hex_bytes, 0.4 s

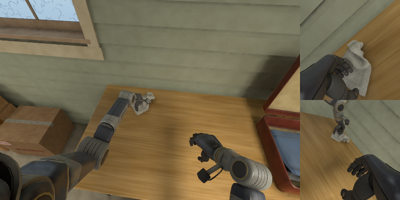R 193 574 222, -4 99 13, -30 -13 95, 45, tips 15 17 124, 21 77 125, 4 77 125, -12 78 122, -28 79 109. L -77 723 575, 1 100 0, -20 0 -98, 42, tips 15 -18 124, 21 -75 125, 4 -75 125, -13 -76 122, -27 -78 109. Base. Head 9 49. Camera 1574, 0 75 66, 100 0 0

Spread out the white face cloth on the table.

8008008008008008008708008008008008008008008008008008008008008008008158038E9800800800916800800800800800800800800800800800800800800800800800800800800
